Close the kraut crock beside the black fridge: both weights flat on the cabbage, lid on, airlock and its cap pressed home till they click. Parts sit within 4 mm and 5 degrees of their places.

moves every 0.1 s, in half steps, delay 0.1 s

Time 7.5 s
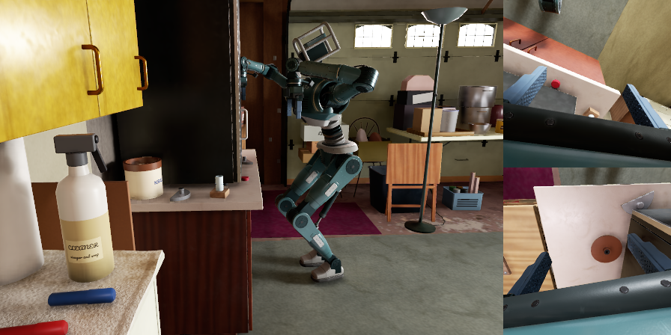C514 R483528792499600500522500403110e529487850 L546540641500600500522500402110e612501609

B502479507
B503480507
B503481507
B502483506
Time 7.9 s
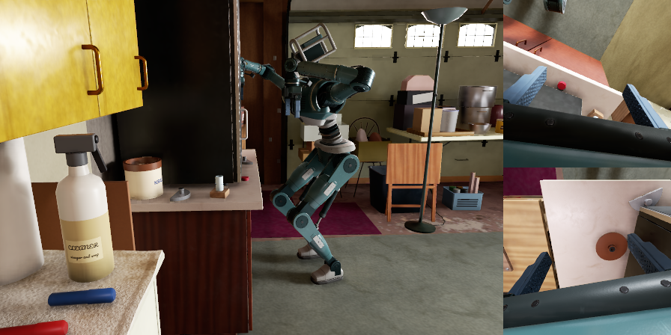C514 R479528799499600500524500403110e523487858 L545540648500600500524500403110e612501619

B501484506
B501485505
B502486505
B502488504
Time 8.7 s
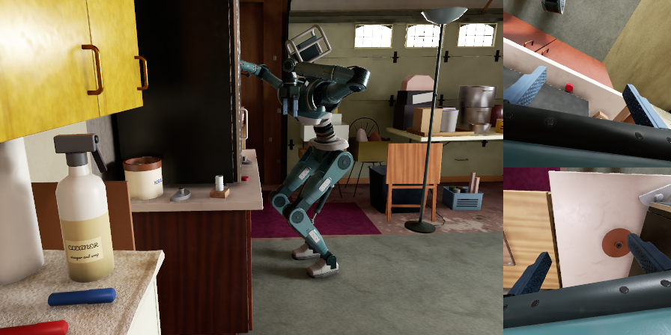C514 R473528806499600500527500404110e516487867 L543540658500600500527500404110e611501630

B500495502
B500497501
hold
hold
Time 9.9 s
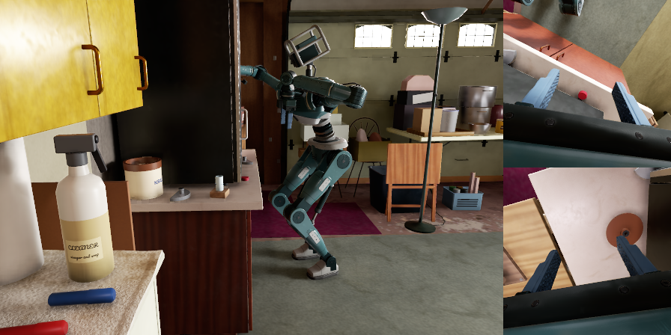C514 R466539802496600497495497400077e511488866 L538555663496598517523517404072e609518629

R470560466490566503500 L459594545522506516500
R472556467489566502500e476518485 L455586556517506519500
R472554471489568502500e475524487 L451576565510506519500e477564511
R472552471487568502500e478518486 L449566573504504518500e462582516
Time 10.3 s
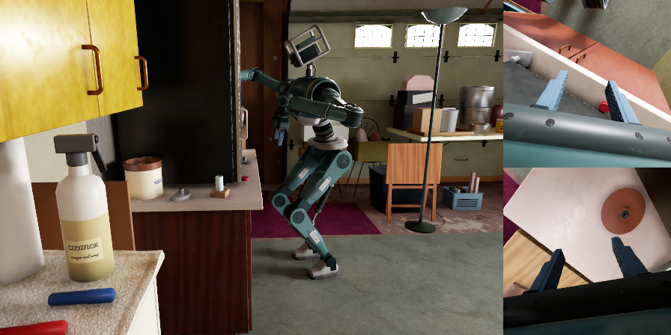C514 R460552794492599492448489415068e505492862 L529575674486593533515535407056e606539631

R473550469487568500500e480510480 L446556581498502518500
R475552470485566499500e478520484 L448550586493502519500
R474552472485566499500e478528486 L450542588490502518500
R473550474484566497500 L451534591488502517500
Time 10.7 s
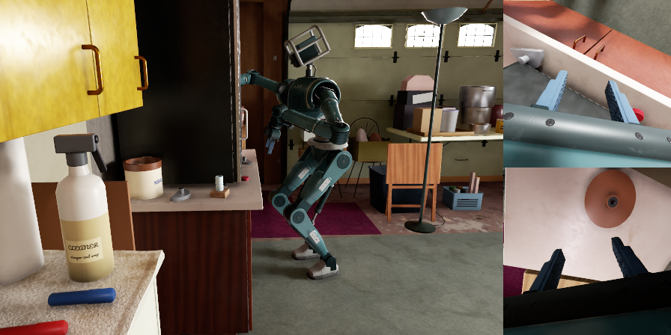C514 R454564788487598487414483452068e500496858 L518587691474591531508534406056e595558636

R472550471484566497500 L450528593484502515500
R473552469482568496500 L450526593483500513500
R473554469482566496500 L450522593481500512500e408556580
R471556468483566494500 L451518595481502512500e409542582
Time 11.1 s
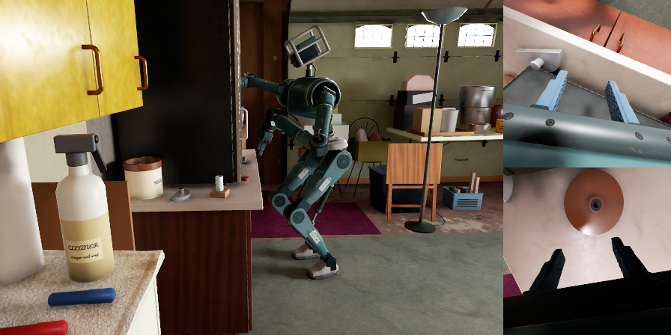C514 R448575782483597482401483502068e495500854 L507593712465591521504524403056e576573648

R470558466481566493500 L453516596479502512500e399512570
R468562465479564493500 L454516594479502512500e391482557
R470562466481558493500e477546470 L458512587481502510500e396468552
R471558468483552494500 L465510575483500507500e410464551
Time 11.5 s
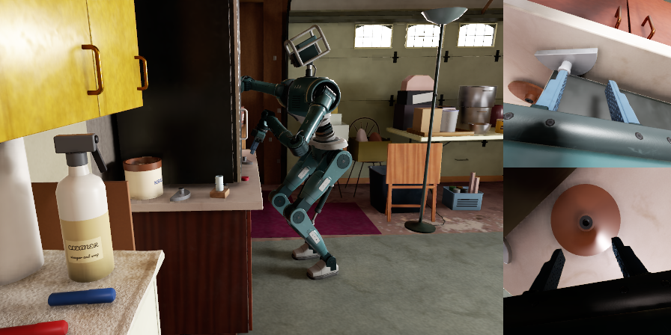C514 R441588774479595478413492549068e490505846 L497596732457590507501509400056e554576664

R477544475487538495500 L474508555488500504500e433466540
R483528481491524497500 L483506534492500504500e455472524
R493514491496512499500 L492502516e477484511
hold
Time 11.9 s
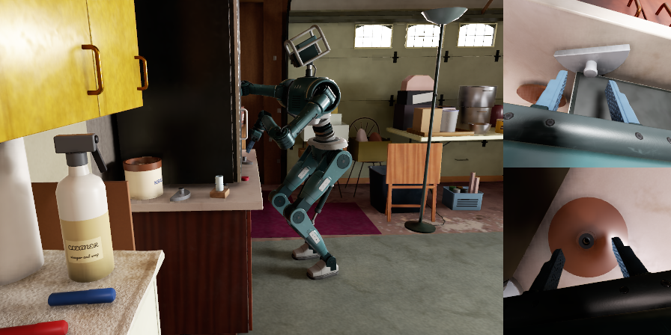C514 R436597769477594476428500570068e486513840 L492598743454589499502500400056e539569673

hold
hold
R497518497 L494514492e500490487
R496534492500500500486 L488528485500500500486e497480478
R496544492 L483536488
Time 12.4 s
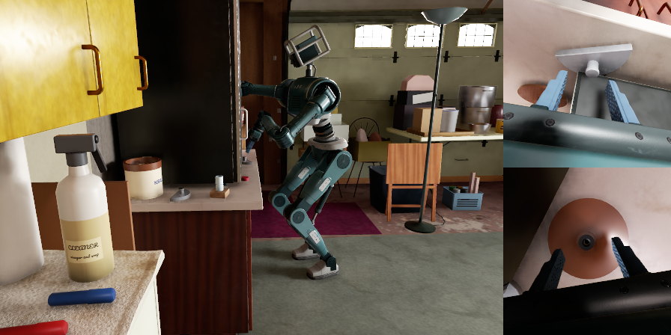C514 R436598769476594476428500570068e485514839 L492599742454589500501500400056e538568673

R494542494 L482536496
R495534496 L485530499
R498524495 L489522500
R499512497 L494512500
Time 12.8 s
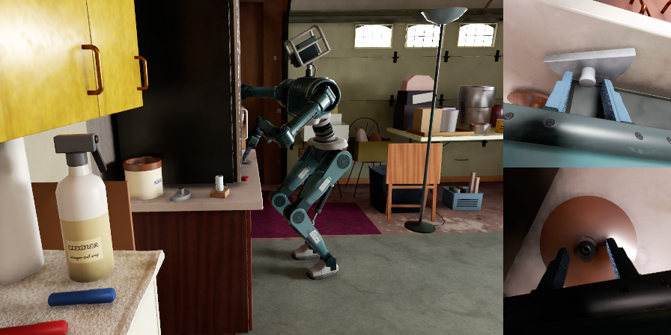C514 R435607768476594476428500570054e484519836 L488606741454589499502500400042e538567671

R500504500
L500500500
R500500500500500500460 L500500500500500500460
R500500500500500500460 L500500500500500500460
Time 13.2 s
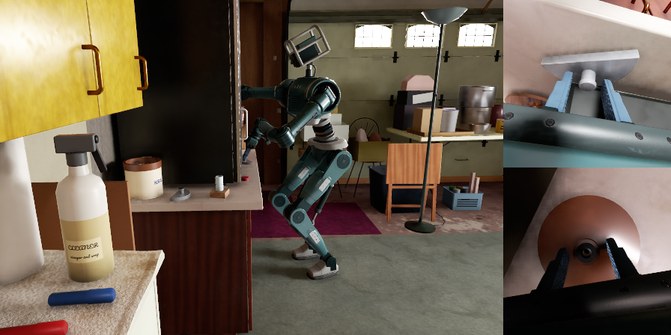C514 R435608767476594476428500570054e484520835 L487608741454589499501500400042e538567671

R500500500500500500460 L500500500500502500464
hold
L500500500500500500500
R500500500500500500460
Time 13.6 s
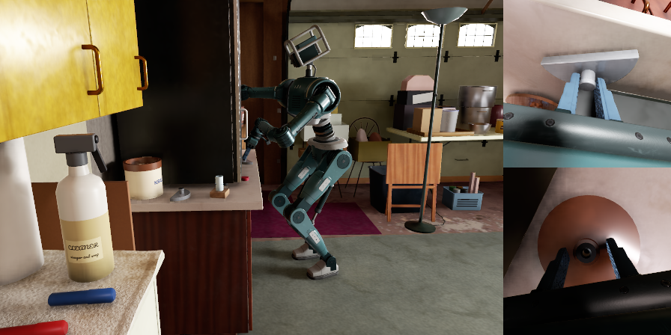C514 R435608767476594476428500570051e484520835 L487608741454589500501500400022e538567671

R500500500500500500460
R500500500500500500490
R500500500500500500490
R500500500500500500490
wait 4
R502482507 L516496502
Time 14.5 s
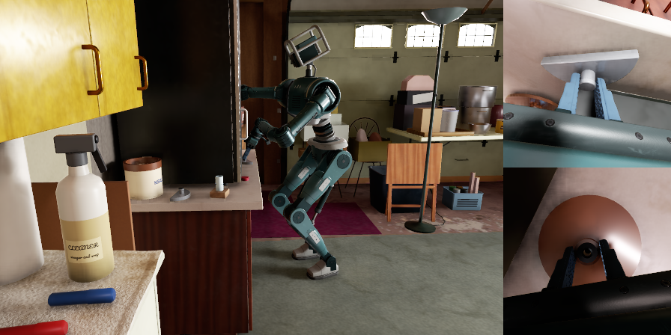C514 R435608767476594476428500570035e484520835 L487608741454589500501500400022e538567671

R507464515500502500500 L532494501
R520446533500506500500 L544490501e504496489
R541440553501510498500 L549486498503496499500e497482484
R556442569501516498500e541476589 L546462491513476494500e490470480
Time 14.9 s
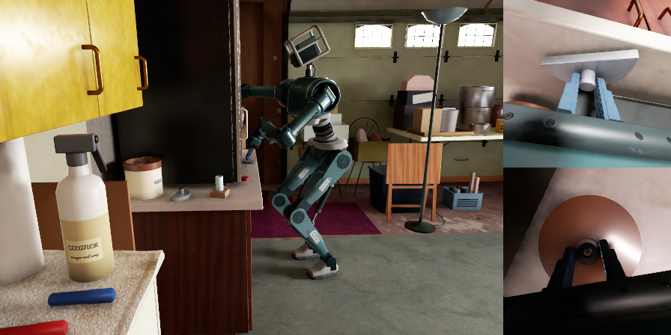C514 R437602771476594477430500571035e486516840 L493607741455589500501500400022e539567669

R562444575501520498500 L538438482524454487500e485460476
R563446580501522498500 L536416470531434484500e482444466
R564446578501524496500 L537406460536420481500e488434455
R565448578501524496500 L540406448537414479500e502428446
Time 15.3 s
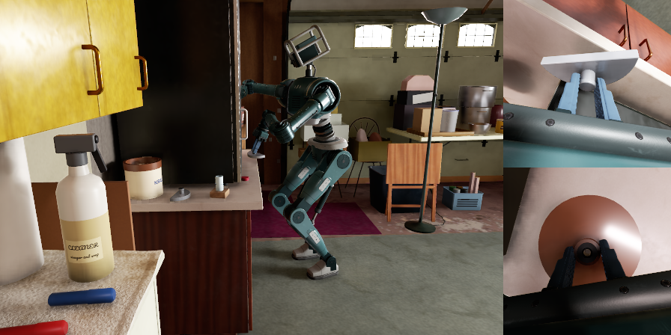C514 R450591787474595480440500580035e496510859 L502596737462593501531514406022e536559664

R567450579501524496500e579520583 L543414439535410479500e516424436
R565448578503524499500 L544424431531408479500e532420429
R565450580503522499500 L543432426528406480500e551440429
R559452572500518500500 L545440422526406482500e568466433
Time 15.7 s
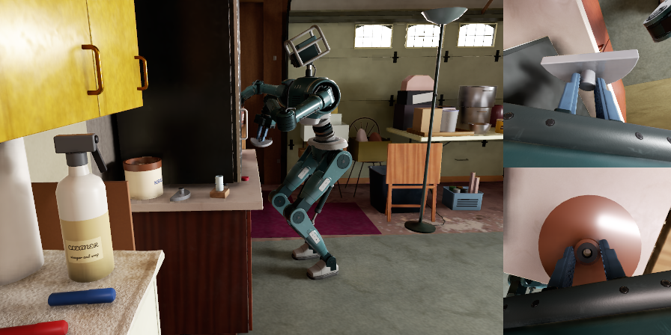C514 R464580804473595486456501590035e513513877 L511578724475597504584523450022e540543650

R552460563501514498500 L545448421524404481500e580474435
R538470548503510499500 L544456418522404480500
R525478530502506501500 L543462414519404481500
R514488515 L546468412519404483500
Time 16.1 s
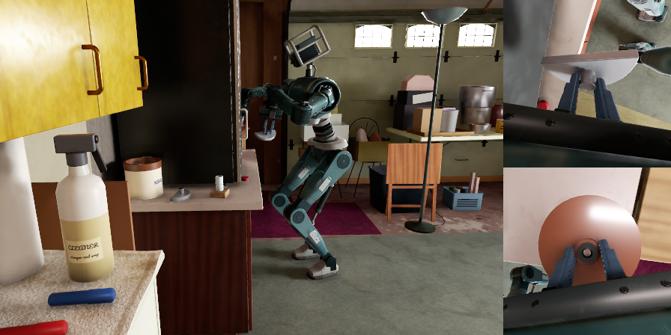C514 R475572817473596490466500594035e530520887 L521567707485599508597513520022e556536637

R504494506 L546472412516402485500
L545476414514402484500
L545480414514404484500
L546482412514404486500
